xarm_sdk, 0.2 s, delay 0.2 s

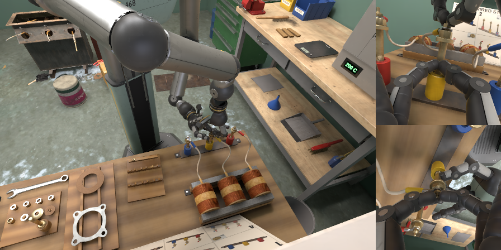R 436 46 122, -3 1 -100, -100 -7 3, 4, tips 0 -12 130, 23 93 137, 0 9 131, -23 96 135. L 419 55 63, 94 -28 19, -30 -95 10, 0, tips 0 8 144, 23 -95 136, 0 -5 147, -23 -93 137. Base. Camera 728 -372 762, -46 44 -77, 67 74 3
right.set_servo_cartesian([435.9, 45.7, 121.7, 178.2, 0.6, -85.8])
right.set_gripper_position(25)
right.move_thumb(0.0, -12.3, 129.5)
right.move_index(23.0, 93.1, 137.1)
right.move_middle(0.0, 9.0, 131.3)
right.move_ring(-23.0, 96.3, 134.7)
left.set_servo_cartesian([419.3, 55.3, 63.4, 27.8, -77.6, 135.0])
left.set_gripper_position(0)
left.move_thumb(0.0, 7.9, 143.8)
left.move_index(23.0, -94.8, 135.9)
left.move_middle(0.0, -5.2, 147.4)
left.move_ring(-23.0, -92.7, 136.7)
base.move(0.0, 0.0, 0.0)

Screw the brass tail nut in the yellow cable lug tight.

right.set_servo_cartesian([436.9, 46.9, 119.9, 178.4, -1.4, -139.9])
right.set_gripper_position(0)
right.move_thumb(0.0, 3.6, 118.5)
right.move_index(23.0, 89.4, 139.4)
right.move_middle(0.0, -14.8, 112.9)
right.move_ring(-23.0, 86.1, 141.7)
left.set_servo_cartesian([426.7, 51.9, 64.2, 28.2, -77.5, 134.6])
left.set_gripper_position(2)
left.move_thumb(0.0, 3.6, 142.6)
left.move_index(23.0, -96.9, 134.6)
left.move_middle(0.0, 7.0, 142.6)
left.move_ring(-23.0, -92.1, 137.5)
